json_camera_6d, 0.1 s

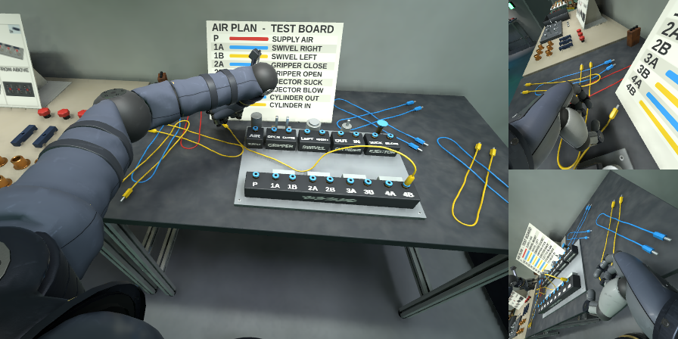R 558 98 477, -95 -14 29, 33 -39 86, 13, tips 17 27 107, 18 67 107, 6 43 75, -10 40 66, -21 39 59. L -87 -159 767, -1 35 94, 100 3 0, 13, tips 17 -27 107, 17 -67 108, 6 -44 74, -10 -40 66, -22 -39 59. Base. Head 26 49. Camera 527, 0 -66 -75
{"right": {"position": [0.558, 0.098, 0.477], "rotation": [0.008, -0.912, -0.411, 0.326, -0.386, 0.863], "gripper": 0.013, "thumb": [0.017, 0.027, 0.107], "index": [0.018, 0.067, 0.107], "middle": [0.006, 0.043, 0.075], "ring": [-0.010, 0.040, 0.066], "little": [-0.021, 0.039, 0.059]}, "left": {"position": [-0.087, -0.159, 0.767], "rotation": [0.028, -0.935, 0.354, 1.000, 0.028, -0.005], "gripper": 0.013, "thumb": [0.017, -0.027, 0.107], "index": [0.017, -0.067, 0.108], "middle": [0.006, -0.044, 0.074], "ring": [-0.010, -0.040, 0.066], "little": [-0.022, -0.039, 0.059]}, "base": [0.000, 0.000, 0.000], "head": [0.452, 0.852]}

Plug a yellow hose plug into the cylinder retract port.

{"right": {"position": [0.558, 0.098, 0.477], "rotation": [0.009, -0.911, -0.412, 0.326, -0.387, 0.863], "gripper": 0.013, "thumb": [0.017, 0.027, 0.107], "index": [0.018, 0.067, 0.107], "middle": [0.006, 0.043, 0.075], "ring": [-0.010, 0.040, 0.066], "little": [-0.021, 0.039, 0.060]}, "left": {"position": [-0.082, -0.155, 0.785], "rotation": [-0.048, -0.943, 0.329, 0.999, -0.037, 0.041], "gripper": 0.013, "thumb": [0.017, -0.027, 0.107], "index": [0.017, -0.067, 0.108], "middle": [0.006, -0.044, 0.074], "ring": [-0.010, -0.040, 0.066], "little": [-0.021, -0.039, 0.059]}, "base": [0.000, 0.000, 0.000], "head": [0.451, 0.852]}
